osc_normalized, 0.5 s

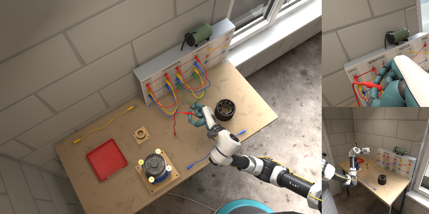R 564 -453 354, 85 -11 -52, 2 -97 24, 0, tips 18 35 106, 19 56 108, 6 45 63, -10 43 56, -22 42 51. Base. Camera 539 -29 1418, 13 -37 -92, -97 -22 -5

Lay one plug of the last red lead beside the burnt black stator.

[-0.052, -0.067, -0.482, 0.059, 0.207, 0.131, 1.00, -0.002, -0.018, 0.015, -0.005, 0.015, 0.016, 0.000, 0.000, 0.000, 0.000, 0.000, 0.000, 0.000, 0.000, 0.000, 0.000, 0.000, 0.000]
